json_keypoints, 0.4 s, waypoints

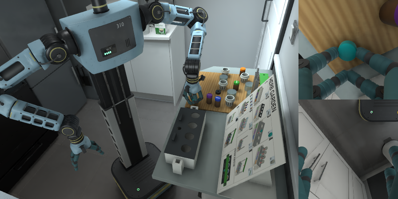R 212 -319 -5, 0 0 -100, 0 100 0, 112, tips 19 -66 131, 19 66 131, -19 66 131, -19 -66 131. L 292 282 32, 0 0 -100, 100 6 0, 19, tips 19 16 129, 19 -19 131, -19 -5 126, -19 4 125. Base. Camera 906 -324 761, -68 38 -62, 57 81 -14
{"right": {"points": [212.1, -319.3, 114.6, 211.9, -385.0, -5.5, 211.8, -253.3, -5.3], "thumb": [18.6, -65.9, 131.2], "index": [18.6, 65.7, 131.2], "middle": [-18.6, 65.7, 131.2], "ring": [-18.6, -65.7, 131.2]}, "left": {"points": [292.4, 281.6, 152.2, 311.7, 282.8, 32.2, 272.9, 280.5, 32.2], "thumb": [18.8, 16.0, 129.1], "index": [18.6, -19.1, 131.0], "middle": [-18.6, -4.9, 126.0], "ring": [-18.6, 4.2, 125.4]}, "base": [0.0, 0.0, 0.000]}

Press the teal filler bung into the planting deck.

{"right": {"points": [212.1, -319.2, 114.6, 212.0, -385.0, -5.4, 211.9, -253.3, -5.4]}, "left": {"points": [292.4, 281.6, 152.2, 304.4, 282.3, 32.2, 280.3, 280.9, 32.2], "thumb": [18.8, -17.0, 109.1], "index": [18.6, 31.0, 89.0], "middle": [-18.6, 30.0, 95.0], "ring": [-18.6, -29.9, 95.6]}}
